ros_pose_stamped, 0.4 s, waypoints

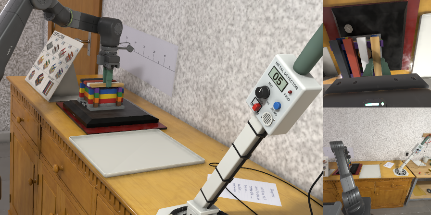R 641 265 149, 0 0 -100, 2 -100 0, 21. Base. Camera -39 -1327 559, 49 83 -27, 87 -48 10
pose: {position: {x: 0.6413, y: 0.2651, z: 0.1488}, orientation: {x: 1.000, y: 0.011, z: 0.001, w: 0.001}}
gripper: {position: 0.0209}
base: {forward: 0.0000, left: 0.0000, turn_left: 0.000}

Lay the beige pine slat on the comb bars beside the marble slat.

pose: {position: {x: 0.6421, y: 0.2655, z: 0.1422}, orientation: {x: 1.000, y: 0.011, z: 0.001, w: 0.001}}
gripper: {position: 0.0130}
base: {forward: 0.0001, left: 0.0001, turn_left: 0.000}
